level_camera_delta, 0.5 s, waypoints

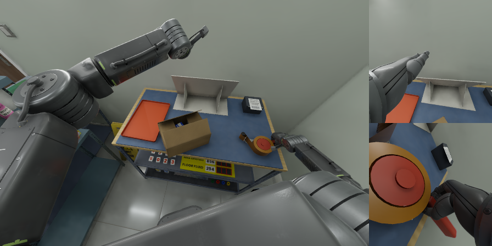R 538 668 375, 30 95 1, 3 -2 100, 16, tips 14 25 104, 16 54 105, 4 53 105, -10 51 102, -24 50 92. L 43 246 528, 52 80 30, 33 14 -93, 25, tips 46 -87 62, 22 -120 81, 4 -129 85, -15 -122 82, -34 -104 71. Base. Head -16 51. Camera 1563, 0 78 62, 100 0 0

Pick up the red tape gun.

R482420509560479438485t503534482i500480492m500491496r500495499l501498500 L499499499500500500501i500500500m500500500r500500500l500501500 B500500500 E501500
